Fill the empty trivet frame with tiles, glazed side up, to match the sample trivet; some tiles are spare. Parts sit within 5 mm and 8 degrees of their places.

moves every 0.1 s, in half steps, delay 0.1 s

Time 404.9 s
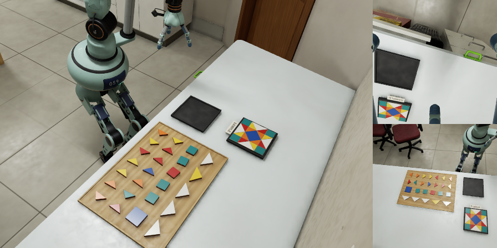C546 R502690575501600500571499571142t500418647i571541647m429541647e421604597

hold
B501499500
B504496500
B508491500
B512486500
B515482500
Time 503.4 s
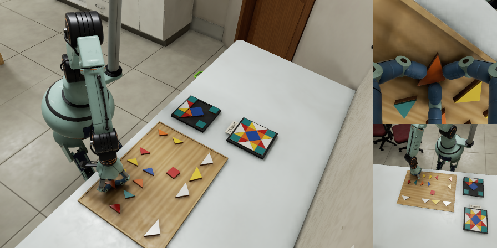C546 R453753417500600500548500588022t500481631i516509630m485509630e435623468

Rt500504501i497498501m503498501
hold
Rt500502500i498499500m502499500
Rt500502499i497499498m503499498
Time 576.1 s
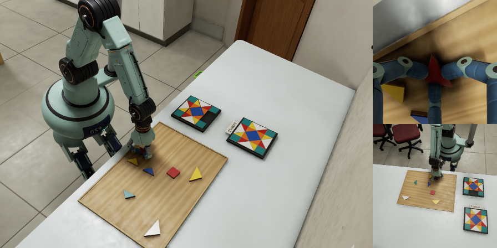C546 R478753457500600500600500500019t500482632i515508631m485508632e443617486

hold
R500488500t500505497
R502476501500502500500
R514470509500508500500
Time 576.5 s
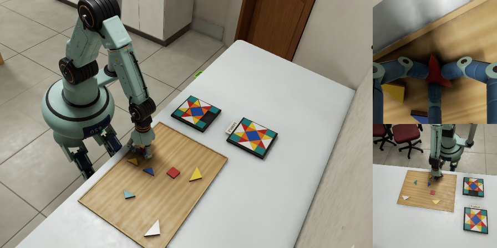C546 R478752457500600500600500500019t500482632i515508631m486508632e443616486

R526470521500514500500
R544476536500522500500
R559480548500526500500
R575488561500528500500
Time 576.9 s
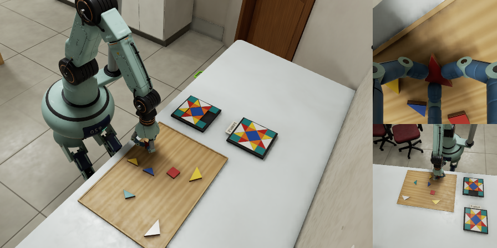C546 R484746462500600500599500490019t500483632i515508631m486508632e441614490

R588496572500530500500
R593500576500528500500
R593502576503528499500
R593502576503528499500
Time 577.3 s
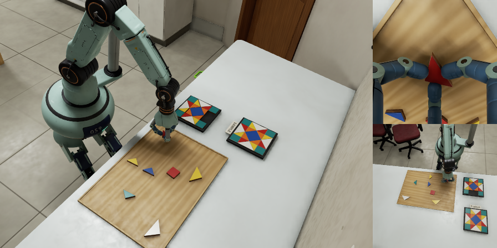C546 R502744476499600499595501469019t500482632i515509631m486508632e449616495

R593502576501530498500
R593502576501530498500
R592502573501528498500
R583502568501528498500
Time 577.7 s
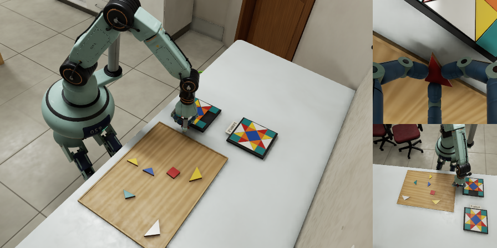C546 R522744493499600499586501449019t500482632i515509631m486508632e461622500

R572504557501528498500
R556510545501526498500
R541514533501522498500
R525514520501516498500
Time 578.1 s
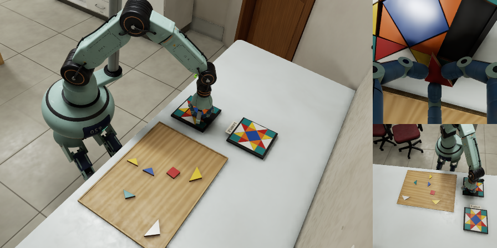C546 R538745506499600500573500432019t500482632i515509631m486508632e471629505

R513512511501508498500
hold
R502502501
hold
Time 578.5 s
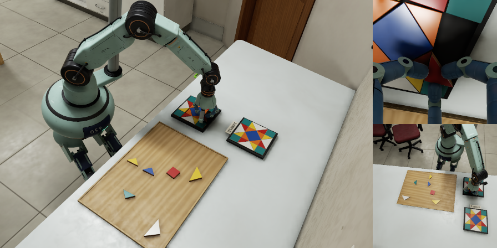C546 R542748509500600500568500427019t500482632i515509631m486508632e474632506

hold
R503502499500504500500
R503506499499506502500
R502510501
R500512500
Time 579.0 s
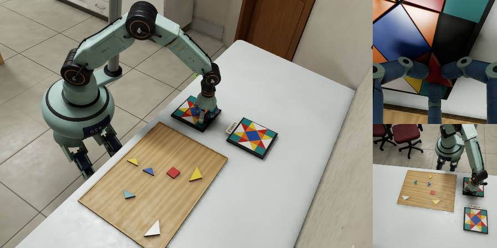C546 R542748509499600500566500425019t500482632i515509631m486508632e475633506

R496508499500498500500
R494504498500496500500
R496500499
hold
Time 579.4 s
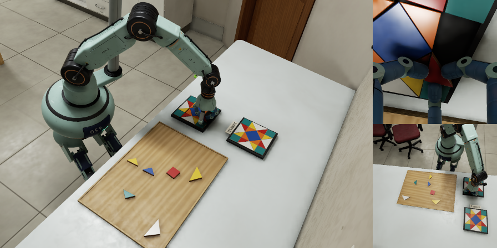C546 R542750509499600500567500426019t500482632i515509631m486508632e475634506

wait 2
Rt500503498i496498498m504498497
Rt500499500i499500500m501500500
Rt500498500i502501500m498501500
Rt500497500i503501500m497502500
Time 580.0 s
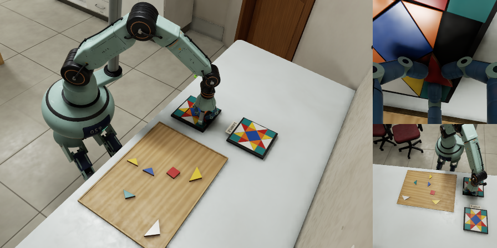C546 R541750508499600500567500426020t500482632i516509632m485508632e475633506

hold
Ri501501500m498501500
hold
Ri500501501
Rt500499501m499501501
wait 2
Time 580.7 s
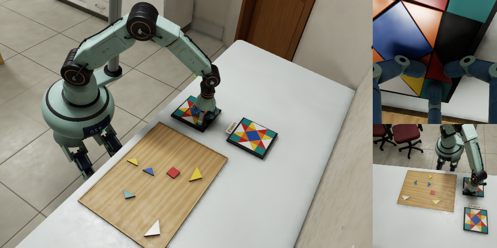C546 R541750508499600500567500426026t500479633i518511632m482510632e475633506

R500486500t500493500i506504500m494504500
R499474497
R494470483500498500500
R487474461500496500500
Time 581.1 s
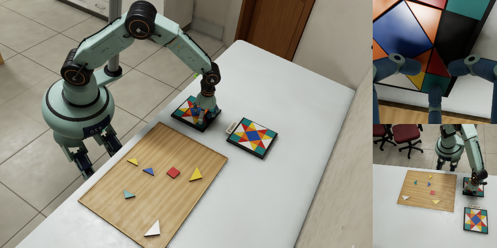C546 R541746508499600500568500426038t500472633i523514632m477514633e474632506

R478484434500496500500i501500500
R472494410500496500500
R464500392502496501500
R461500383500496500500
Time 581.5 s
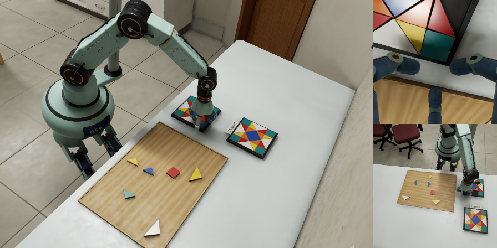C546 R536744492499600500570500429041t500471633i524514633m476514633e469629500

R459500377499496502500
R459500377499494502500
R461500378
R459500377498496499500
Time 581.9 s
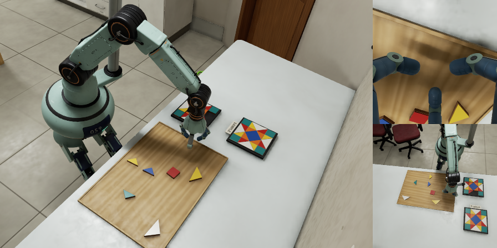C546 R527744466499600501573501431041t500471633i524514633m476514633e464628490

R459500377498496499500
R461500378498494499500
R461500376
R461500378499496502500
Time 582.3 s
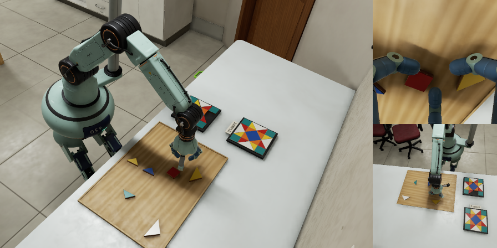C546 R518744439500600500575500434041t500471633i524514633m476514633e460631479

R459502377499496502500
R459502377498496499500
R458500379498494499500
R460502380
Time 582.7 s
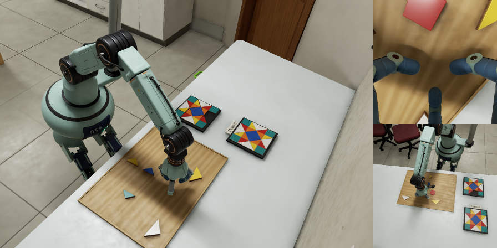C546 R509744412500600501577501436041t500471633i524514633m476514633e458638467

R461508378498496499500
R460514380498496499500
R463516394498496499500
R470516410498496499500
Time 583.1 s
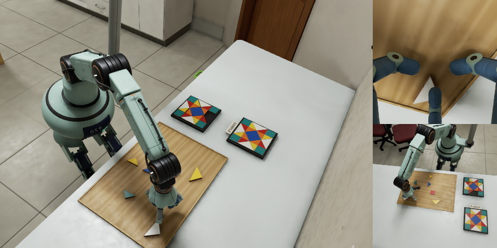C546 R501745386500600501579500439041t500471633i524514633m476514633e455650454

R480514435498496499500
R486514458497496501500
R493510478
hold
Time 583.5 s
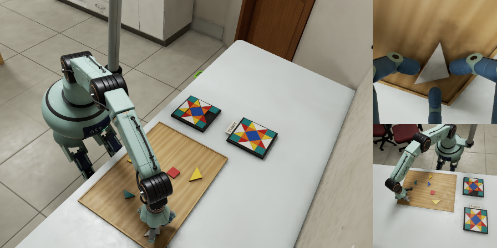C546 R496748373500600500581500442041t500471633i524514633m476514633e453663445

hold
hold
hold
R504508500t500501500m501499500
R506516500500498500500t500503499i497498499m504498499
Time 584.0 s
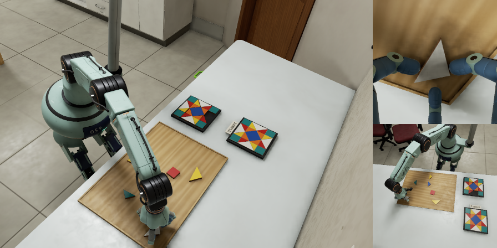C546 R496749373500600500581500441041t500471633i524514633m476514633e453664445

R504520500t500501500i499500500m500499500
R501516498t500503499i496498498m503498498
R500508500t500499500i500500501m500499500
Rt500502499i497498499m504498499
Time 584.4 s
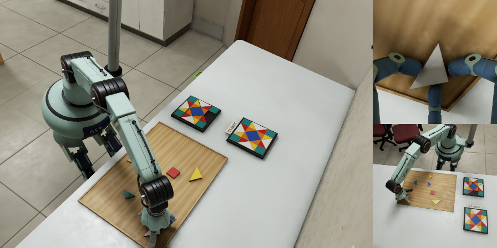C546 R497752373500600500582500442036t500474632i523513632m478513632e454666444

Rt500500501i501500501m499501501
hold
Rt500504501i497498501m503498501
Rt500505500
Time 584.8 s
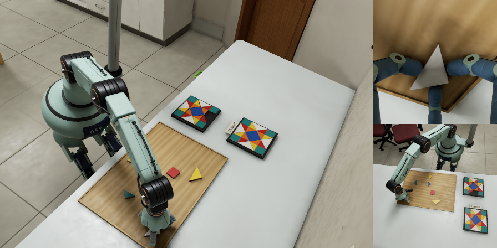C546 R497752373500600500582500442035t500474633i522513632m478513632e454666444

Rt500501500i499500500m501500500
Rt500502498i496498497m503498497
R500502500t500505497i493496495m507496495
Rt500507497i492495495m509495495
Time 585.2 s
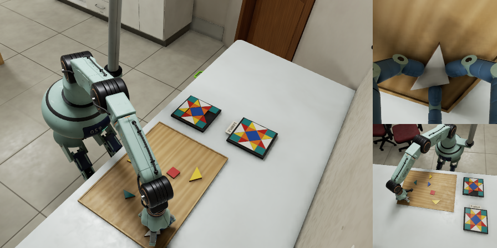C546 R497752373500600500582500442029t500477632i519511632m481511632e454666444

Rt500504498i495497497m505497497
Rt500503498
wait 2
R500488500
R501478503500498500500
R505470515500484500500
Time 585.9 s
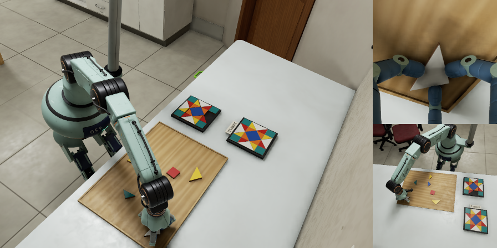C546 R497752373500600500582500442028t500478632i519511632m481511632e454666444

R512470530502466501500
R521474553502450501500
R528482573500438500500
R533488594500434500500
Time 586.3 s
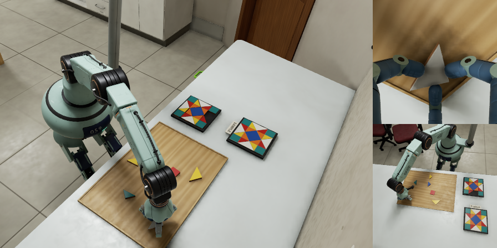C546 R500746379500600500593500462028t500477632i518511632m481511632e455658448

R538496609502434501500t500505498i495496497m505495497
R542498614502432501500i494495496m506495496
R542498614502434501500t500506497
R540498614502434501500m507495496
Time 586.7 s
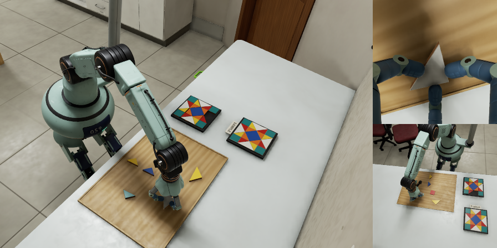C546 R508745402500600499599500513028t500477632i518511631m481511632e458644461

R541500612502434501500
R541500612502434501500m506494496
R542500614503434499500
R542498614503434499500
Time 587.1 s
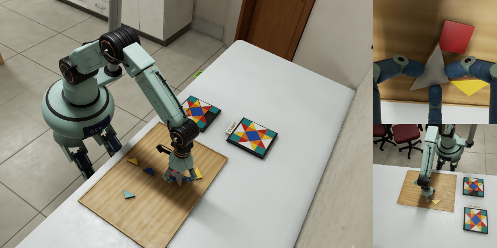C546 R517744426500600499581501559028t500477632i518511631m481511632e460635472

R542498614502434501500
R540500614502434501500
R542500614502434501500
R542500614502434501500
